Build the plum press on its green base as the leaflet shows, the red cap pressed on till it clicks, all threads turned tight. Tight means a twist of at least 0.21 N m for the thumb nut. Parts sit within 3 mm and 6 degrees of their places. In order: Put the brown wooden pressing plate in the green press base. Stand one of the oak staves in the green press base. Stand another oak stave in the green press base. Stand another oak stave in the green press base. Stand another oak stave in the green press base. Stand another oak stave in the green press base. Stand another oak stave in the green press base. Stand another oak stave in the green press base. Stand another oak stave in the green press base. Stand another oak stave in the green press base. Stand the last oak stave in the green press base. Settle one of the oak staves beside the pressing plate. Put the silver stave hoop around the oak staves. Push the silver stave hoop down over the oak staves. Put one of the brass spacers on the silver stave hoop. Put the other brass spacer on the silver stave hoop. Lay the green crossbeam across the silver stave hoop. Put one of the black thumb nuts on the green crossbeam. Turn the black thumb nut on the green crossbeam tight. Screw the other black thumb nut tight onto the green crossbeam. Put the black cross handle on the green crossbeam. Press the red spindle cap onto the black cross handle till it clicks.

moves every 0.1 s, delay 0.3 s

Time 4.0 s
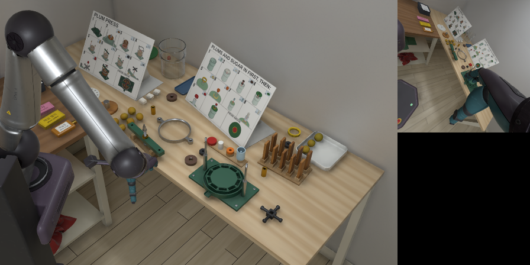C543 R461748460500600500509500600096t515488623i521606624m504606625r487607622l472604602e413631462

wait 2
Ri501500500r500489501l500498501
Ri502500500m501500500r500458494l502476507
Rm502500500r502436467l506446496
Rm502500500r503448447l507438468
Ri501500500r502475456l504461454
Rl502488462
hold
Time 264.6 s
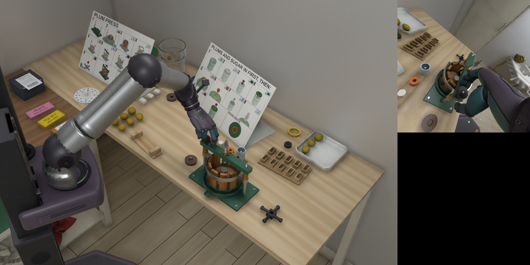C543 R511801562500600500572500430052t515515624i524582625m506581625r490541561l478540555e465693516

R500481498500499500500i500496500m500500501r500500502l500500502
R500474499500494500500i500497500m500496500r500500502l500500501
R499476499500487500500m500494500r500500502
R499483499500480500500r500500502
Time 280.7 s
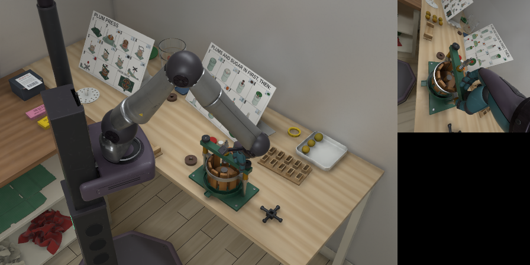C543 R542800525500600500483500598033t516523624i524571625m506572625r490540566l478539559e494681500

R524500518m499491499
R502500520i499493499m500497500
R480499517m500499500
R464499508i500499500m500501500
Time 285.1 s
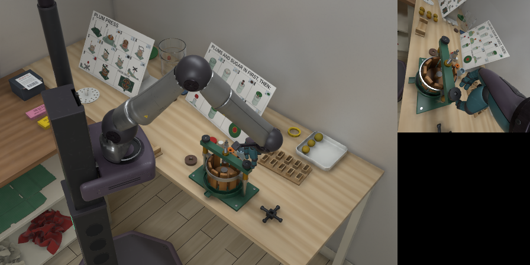C543 R551800532500600499483501598034t514522625i524570626m506571625r490540566l478539559e499684502

hold
R490499499e497496503
R475499496
R465499491t504503500
R462500484t508505500
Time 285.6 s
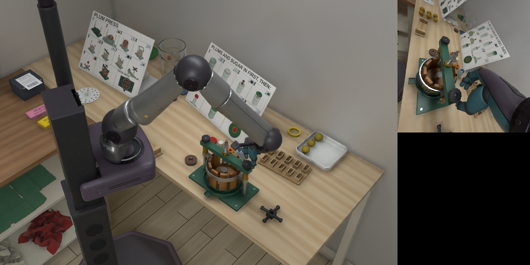C543 R550800532500600499483501598035t513521625i523571625m506571626r490540566l478539559e499684503

R475500480t510510499
R497500478t504506499
R519500482t499500500
R535500492t498498500
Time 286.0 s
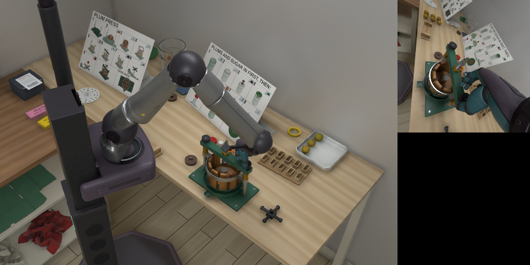C543 R541800528501600499483501598032t517524625i523571625m506571626r490540566l478539559e494680501

R540500503t497498500
R538500513m499493498
R524500518t499499500m499491497
R502500520i499492499m500498499
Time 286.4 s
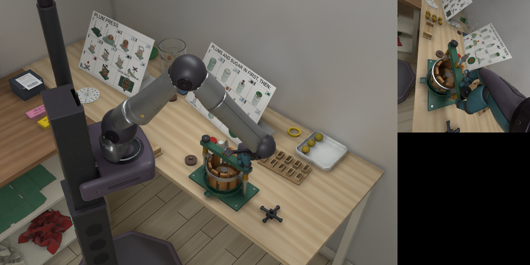C543 R548800526500600500482500598038t516524624i525575626m507577627r490540566l478539559e498684500

R480499517i500497499
R463499508i500499500m500501501
R459499496i500501500
R461500485e482486496
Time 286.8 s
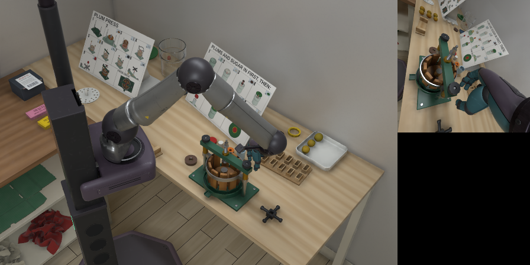C543 R552800531500600499483501598032t515523624i524570625m506570625r490540566l478539559e500685502

R475500480t507508500
R497499478
R518499483t501502500
R534500492
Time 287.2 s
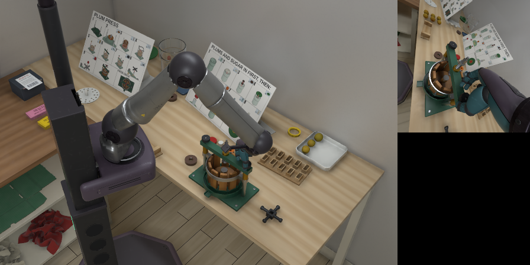C543 R541800528501600499483501598034t514522624i524571625m506571625r490540566l478539559e494680501

R540500503t499499500
R538500513
R524500518m499491498
R502500520i498493499m500498499
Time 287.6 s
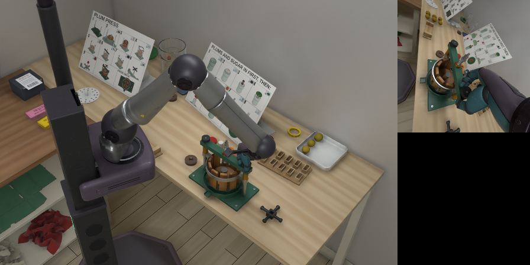C543 R548800526500600500482500598038t515524624i525575626m507578627r490540566l478539559e498684500

R480499517
R464499508m500501500
R459499496i501500500
R461500486t504502500
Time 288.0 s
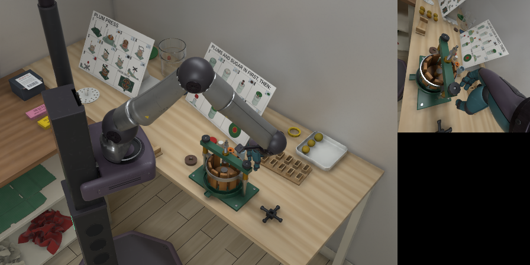C543 R552800531500600499483501598032t515523624i523570625m506570625r490540566l478539559e500685502

R475500481t507507500
R497500478
R518500482
R534500491t499500500
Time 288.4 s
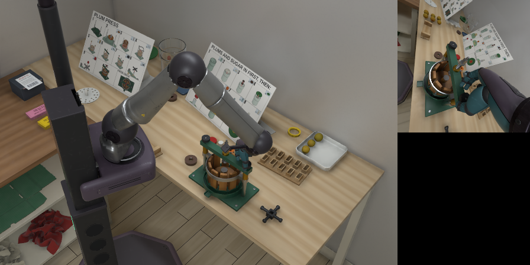C543 R541800528501600499483501598034t515522624i524570625m506570625r490540566l478539559e494680501

R540500503e521517506
R539500513t499499500m499492499
R525500518i498496500m499490498
R503500521i497492500m500497500
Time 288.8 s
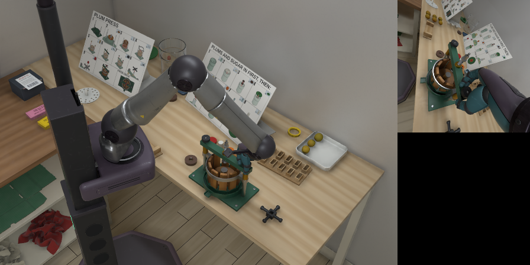C543 R547800525500600500482500598038t515523624i525574625m507578627r490540566l478539559e498684500

R480499517i499497500m500501500
R463499508i500499500
R459499496i500501500
R462500486t504502500i500501500
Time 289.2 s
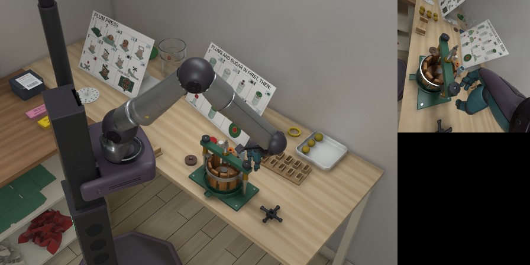C543 R552801531500600499483501598032t515523624i523570626m506569625r490540566l478539559e500685503

R475499481t507507500
R497499478t504505500
R518500483t501502500
R534500492t499500500
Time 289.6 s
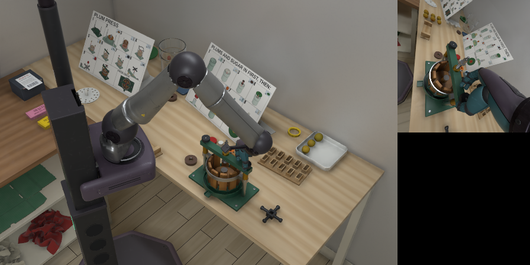C543 R542801529501600499483501598035t514521625i523570626m506571625r490540566l478539559e495681501

R540500503
R538500513m499492499
R524500518m499491498
R502500521i499492499m500497499e503500512
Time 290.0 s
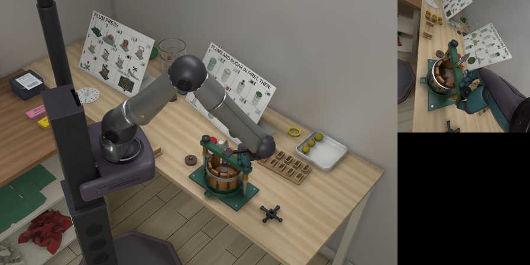C543 R548800526500600500482500598038t515523625i525575626m507578627r490540566l478539559e498684500

R480499517i500497500m500501500
R464499508i500499500
R459499496i500501500
R461500485t504502500
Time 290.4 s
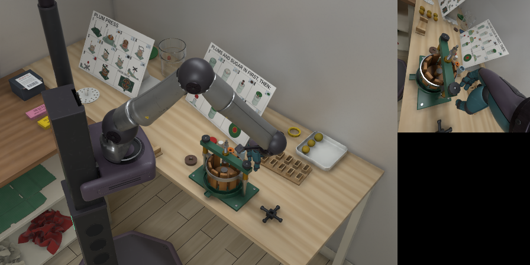C543 R552801531500600499483501598032t515523625i524570625m506570625r490540566l478539559e500685502

R475500480t508507500
R497500478
R518500483t501501500
R535500492t499500500
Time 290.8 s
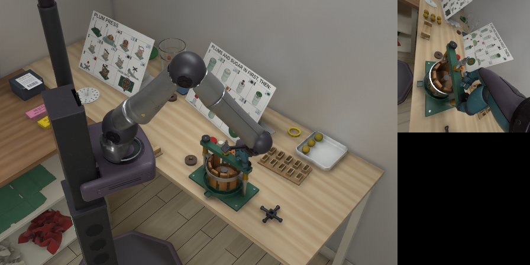C543 R541801528501600499483501598034t515522625i524571625m506571625r490540566l478539559e494680501

R531500502
R515501509m498492499
R499501510500490500500m499490498
R492501507500472500500i498493499m499493498
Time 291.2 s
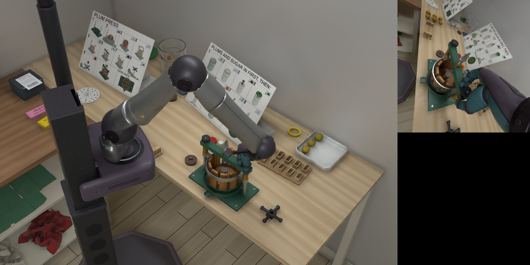C543 R547801525500600500482500598039t515523625i525574626m507578627r490540566l478539559e498684500

R494500504500464500500e515512510
R497500501500472500500i500498500m500498499
Ri500501500
Rm501500500
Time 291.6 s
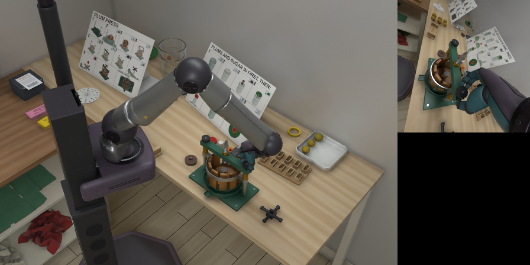C543 R547801528500600500462500593032t515523625i523570625m506568625r490540566l478539559e501686501

R498499500500498500500i500501500m501501501
hold
hold
Rt500506500i500495500
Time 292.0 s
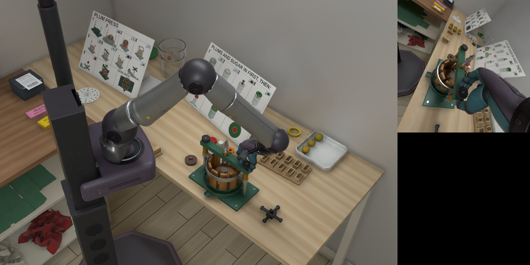C543 R547801528500600500451500587032t515523625i523571625m506569624r490540566l478539559e502687503

R499500500m500501500
Rt500506500i500495500
Rt500502499i500499500m500499500
Rt501513496i499494498m499493498r500500499l500500499
Rt502524492i499489497m499488496r500500497l501500497
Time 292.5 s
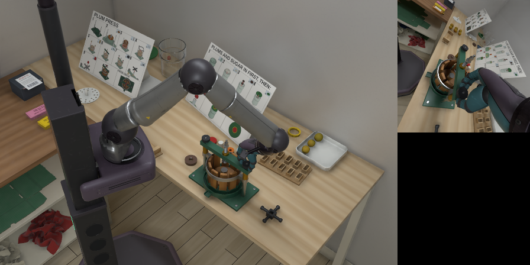C543 R547801528500600500450500587028t515526625i524567626m507570625r490540566l478539559e502687503

Rt503532488i498485495m499485494
Rr500500497
R499499500500503500500t502523492i498489497m500490497r500500497l501501498
R499499501500508500500t502521493m500491497l501500498
R498499500500512500500r500500497l500500498
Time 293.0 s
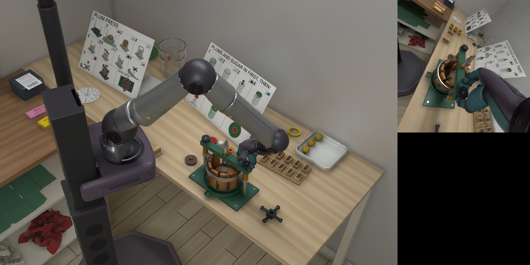C543 R547801528500600500450500587024t515529624i524566625m506567625r490540563l479539557e502687503

R498499500500515500500r500500497l500500498
R498499500500517499500t502525491i499488496m500489496l500500498
R499499500500517499500t503522493i499490497m500491497r500501497l500501498
R499499500500517499500l500501498
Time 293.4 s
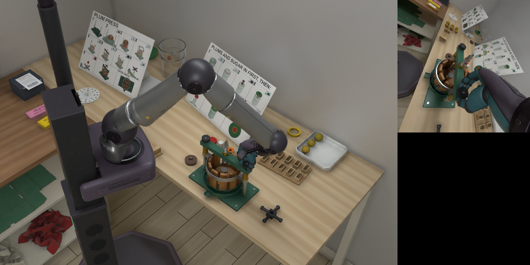C543 R547801528500600500459500591024t514528624i523566625m506568625r490540560l479540554e501686502

R499499501500517500500
R499499501500518500500r500501499l500501499
R499499501500518500500t504523492i498489497m500490496
R499499500500518500500t505526491i498488497m500488496r499501499
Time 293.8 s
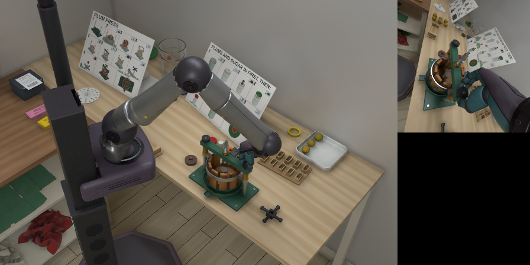C543 R547801528500600500477500597024t514528624i524566625m506568625r490541557l479541552e498684501

R499499500500517500500t506529489i498486496m500487495r499501499
R499499500500517500500t506530488i497486495m499486494
R499499500500517499500i497486495r500502499
R499499501500518499500t507530488
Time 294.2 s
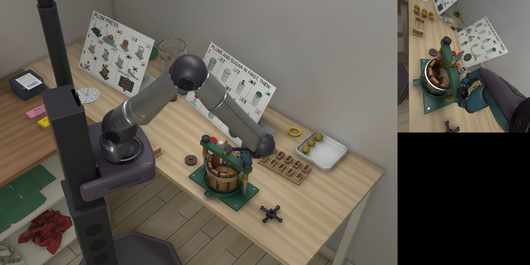C543 R547801528500600500496500600023t513529624i524565625m506568625r490542556l478541551e496682500

R500499500500518499500
R500499500500518500500
R500499500500517500500
R500499500500517500500
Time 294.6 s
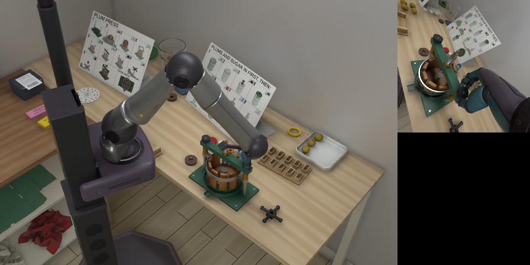C543 R547801528500600500514500599023t514529624i524566625m505567625r490543556l478541551e493680500

R499499500500517500500
R500499500500518500500
R500499500500518499500
R500499500500518499500e492493504
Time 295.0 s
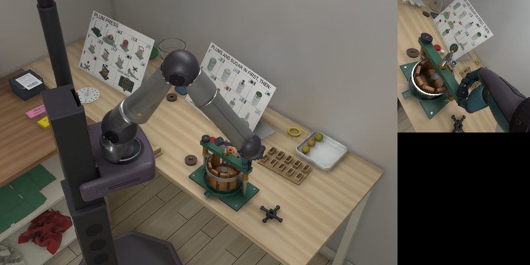C543 R547801528500600500532500595023t514529624i524566625m505567625r490543556l478541551e490678500

R500499500500518499500
R500499500499518500500
R500499500500517500500
R500499500500517500500
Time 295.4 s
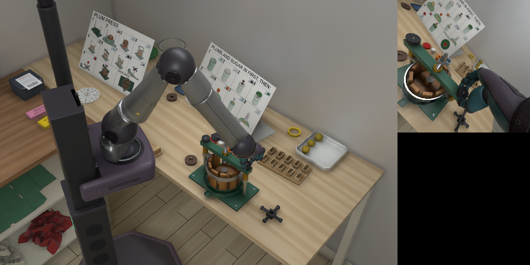C543 R547801528500600500550500587023t514529624i524566625m505567625r490543556l478541551e488676500

R500499499500517500500
R501499499500515500500t510530488i497486495m500487495
hold
hold
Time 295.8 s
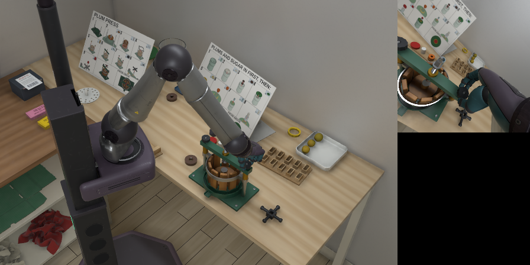C543 R546801528500600500564500577023t511529624i524565625m506568625r490543556l478541551e486675501

hold
Rt512531488
hold
hold
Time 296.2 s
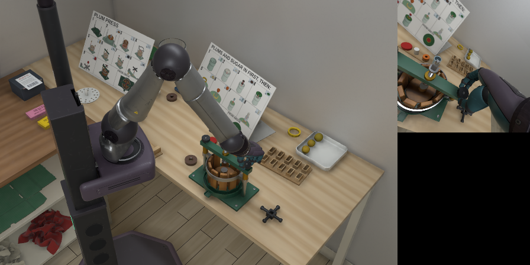C543 R546801528499600500570500571023t511529624i524565625m506568625r490543556l478541551e485674500

R501499499499507499500
R501499499499513499500
R501499499500517499500
R501499499500518499500
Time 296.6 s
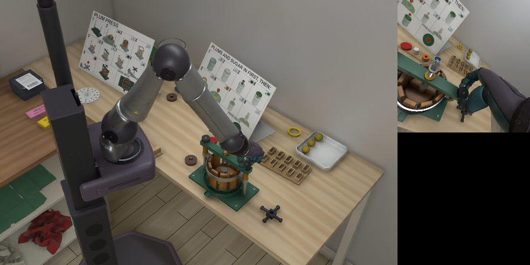C543 R547801528499600500570500571023t512529624i524565625m506568625r490543556l478541551e485674500

R501499499500516500500t513531487i497485495
R500499498500512500500
R500499498500508500500
hold
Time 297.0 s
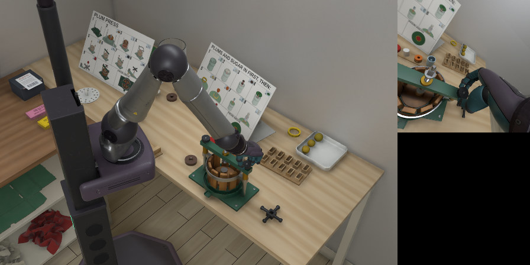C543 R547801528500600500582500557023t512529624i524565625m506568625r490543556l478541551e483674498

hold
R501499498
hold
Rt514531487m500486495
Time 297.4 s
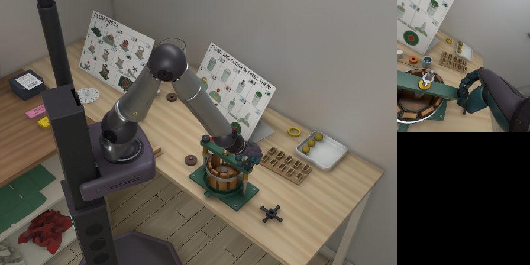C543 R546801528500600500585500552023t512529624i524565625m506568625r490543556l478541551e483673499

R501499498500502500500
R501499499500509500500
R501499499500516500500
R501499499499523500500t515531487i497484495
R500499499499525500500
R500499498499525499500e497495562
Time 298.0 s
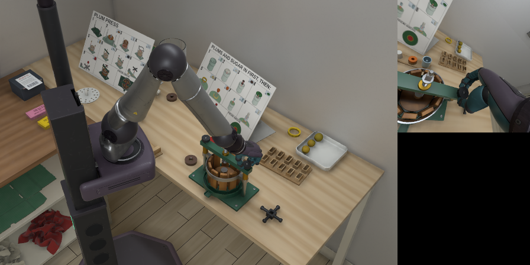C543 R547801528500600500587500549023t513529624i524565625m507568625r490543556l478541551e483673502

R501499498500523499500e496497557
R501499498500519499500
R501498498500515499500
R501499496499510500500
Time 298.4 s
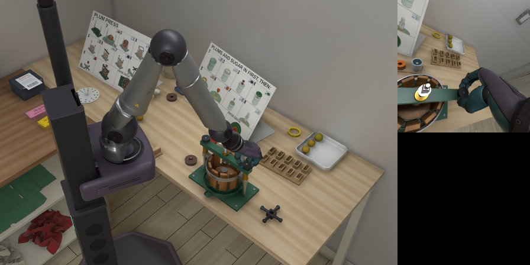C543 R547801529500600500596500527023t514529624i524565625m507568625r490543556l478541551e482671519

R500499495499506500500t498521492m499484494
Rt489511496i499491497m499488495
Rt489505499i499489496m499486495
hold
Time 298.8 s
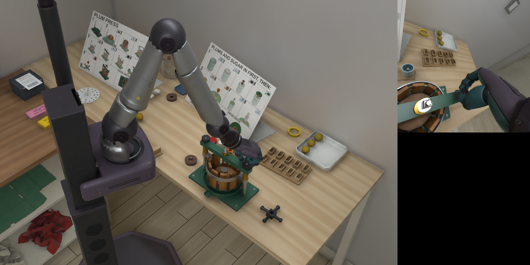C543 R548801530501600500599499512000t530550616i522560624m507565624r490543556l478541551e481671528

Rt490506498i499488496
Rt490507498i499488496m499485494
R496499496t490507497i499487496m499484494e499500505
R496499498t490508496m500484493e499500508
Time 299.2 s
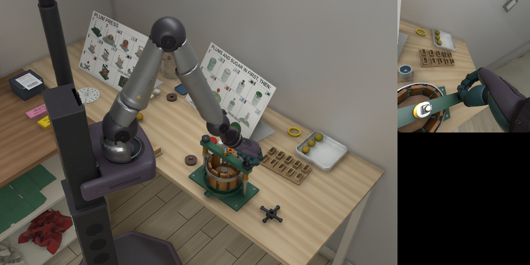C543 R548801530501600500599499511000t529554616i523559624m506564625r490543556l478541551e481671528

R495499500t490509496i498486495m500483493e498500510
R495499502e498500510
R495499502e498500507
Rt491510495i497486495m500482492e499500504
Rm500482492
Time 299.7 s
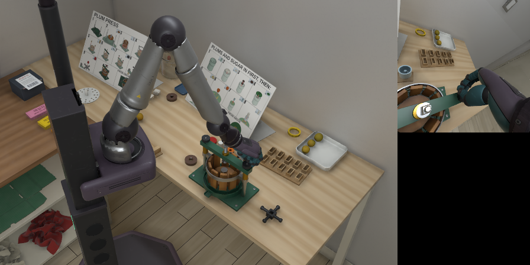C543 R548801530501600500599499510000t529553617i524559625m506564626r490543556l478541551e481671531

hold
Ri499485494
Rt492511495
Rt493510495
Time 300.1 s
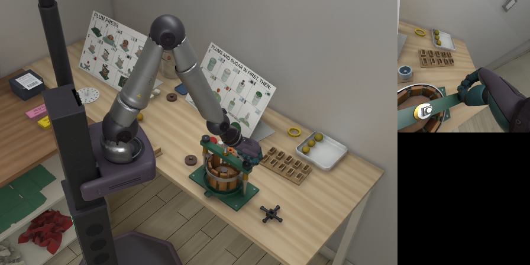C543 R548801530501600500600499510000t527553617i523559625m506564626r490543556l478541551e480671532

Rt491500500i499493497m499489495r500499502l500500501
Rt490479506i500507500m500503498r500498505l500499503
Rt489467507i501512500m500512499r500496507l500499505
Rt489468507i501514500m501514499r500498508l500499504
Rt487462505i500513501
Rt493480500m500504500l500500502
Rt498493500
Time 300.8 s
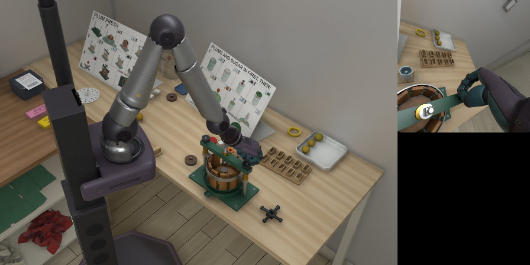C543 R547800531500600500599500510016t523538622i524567625m506571625r490540561l478540555e480670532

Rt501502500i500501500r500500501
Rl501500501
R499499499t501503500
R499496498
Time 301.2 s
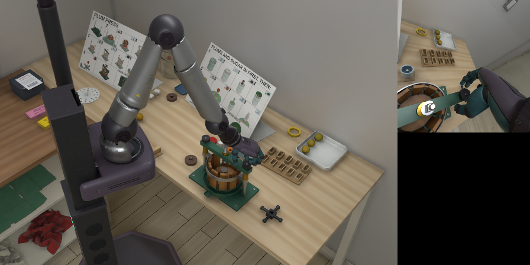C543 R547801531500600499599500510050t514512624i524577626m506578625r490540566l478540557e480671532

R499494497l500499501
R499494497
hold
Rl500500501
